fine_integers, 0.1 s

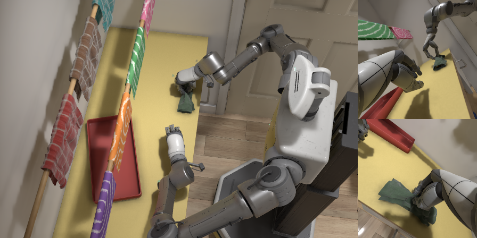R 509 -250 803, 0 0 -100, 97 22 0, 0, tips 17 43 132, 25 56 135, 6 56 134, -11 65 130. L 492 -16 818, 31 -59 -74, -35 66 -67, 16, tips 16 -35 134, 25 -67 136, 6 -67 135, -11 -67 131. Base. Camera 265 745 2441, 13 -46 -88, -96 -27 0
50876,-24951,80285,19546,24529,-1,0,1748,4313,13239,2490,5591,13484,622,5584,13363,-1132,6531,13044,49160,-1601,81762,-6717,26998,-10370,1602,1589,-3459,13448,2485,-6663,13560,633,-6699,13529,-1123,-6735,13112,0,0,0

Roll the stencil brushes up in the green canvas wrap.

50865,-24989,80393,19546,24528,0,0,1948,6513,12239,2090,3991,12784,622,4984,13063,-1132,6331,13044,49162,-1600,81758,-6720,26999,-10372,1588,1601,-3392,13454,2484,-6668,13559,631,-6760,13517,-1122,-6767,13132,0,-2,0
